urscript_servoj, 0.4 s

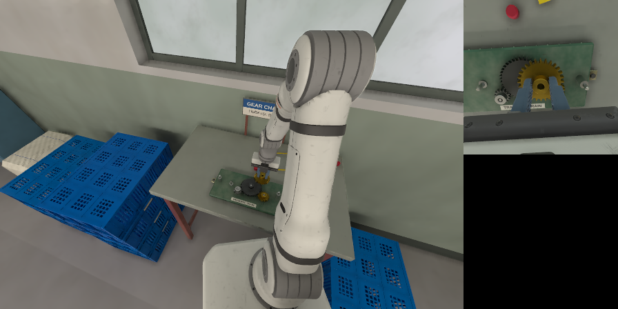R joints 8 22 132 -1 26 16, 440 -53 108, 0 0 -100, -40 -92 1, 25. Torso joints 573. Base. Camera 3 141 753, 67 -8 -74, -11 -99 0
servoj([0.1342, 0.3925, 2.2966, -0.0126, 0.4555, 0.2857])
rq_move(197)
set_torso([0.573])
set_base([0.000, 0.000, 0.0000])

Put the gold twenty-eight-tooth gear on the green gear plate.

servoj([-0.1238, 0.4322, 2.2389, -0.0075, 0.4747, 0.5274])
rq_move(254)
